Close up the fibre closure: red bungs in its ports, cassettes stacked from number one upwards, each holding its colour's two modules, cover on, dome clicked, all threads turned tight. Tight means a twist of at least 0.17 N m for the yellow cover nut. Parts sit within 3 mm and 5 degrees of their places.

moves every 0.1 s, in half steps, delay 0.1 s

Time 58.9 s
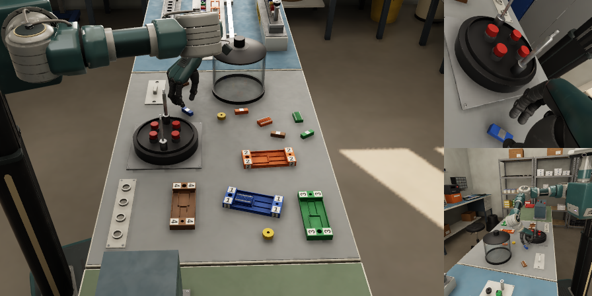C540 R472693539500600500427500432027t515526624i523568625m506568625r490540566l478539560e485614485

R501530498t500504500i500495500m500495500
R498538499m500495500
R497536501t500504500i500495500m500495500
R497524501t500503500i500495500m500495500
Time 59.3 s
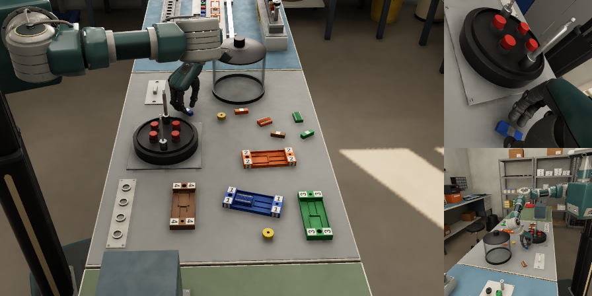C540 R472700538501600500427501432019t515530624i523563625m506563625r490540566l478539560e484617486

R497510501t500503500i500495500m500495500
Rt500503500i500495500m500495500
Rt500499500i500495500m500495500
Rt500502499i500498499m500498499
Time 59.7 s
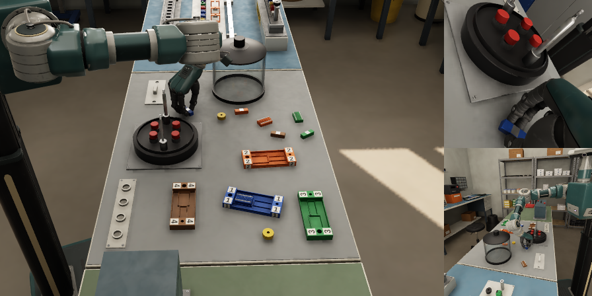C540 R472702538501600500427501432012t515531625i524558626m506558626r490540566l478539560e484619486

R499500502t501510497i499497498m500497498r500500498l501500499
R497484501t502518495i499495498m500495497r500500497l501500497
R499464497t502518494i499493497m500493496
R510436478498496499500i499492497m499492496r500500497l501500497
